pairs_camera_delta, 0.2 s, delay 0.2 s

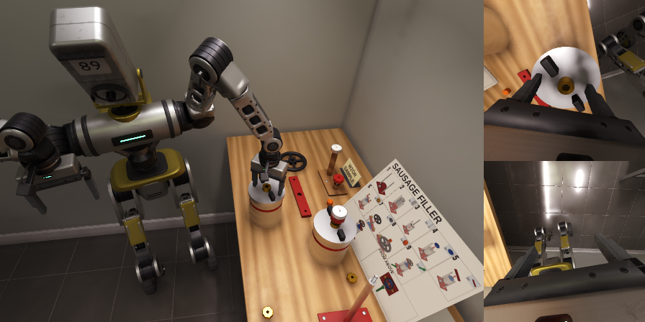R -422 98 687, 2 74 67, -93 26 -26, 110. L 89 91 975, 1 74 67, -89 -30 35, 84. Base. Camera 891, -1 -74 -67

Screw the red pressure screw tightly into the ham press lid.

R: position x=+0 y=+0 z=+1 | L: position x=+14 y=-43 z=-31 rotation rx=+0.1 ry=+4.4 rz=+4.1 | base forward=+0 left=+0 turn_left=+0.0
